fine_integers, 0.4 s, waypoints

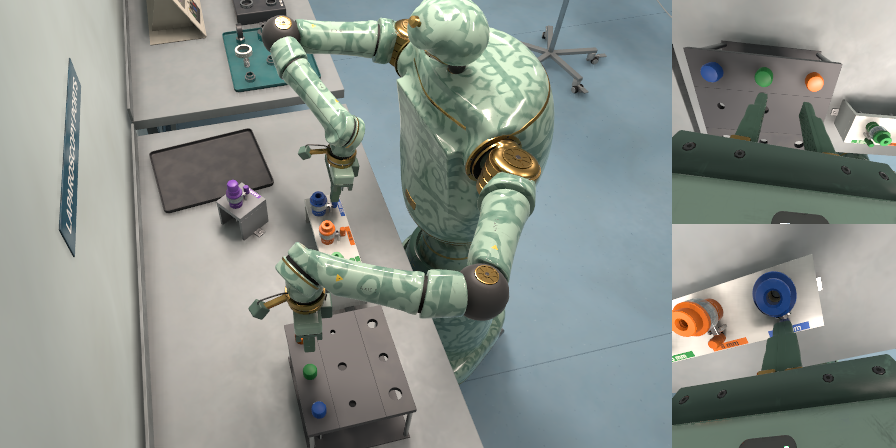R 344 -42 134, 11 -1 -99, -15 -99 -1, 0. L 538 362 231, 0 0 -100, -23 -97 0, 40. Base. Camera 686 938 1254, -21 -61 -76, -94 33 0
34398,-4209,13430,-31243,2397,-1802,0,53824,36219,23120,-31167,3633,55,3969,0,0,0

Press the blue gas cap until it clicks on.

35512,-4319,12244,-31243,2388,-1810,0,53796,36216,23133,-31165,3633,57,3969,-26,-1,-1
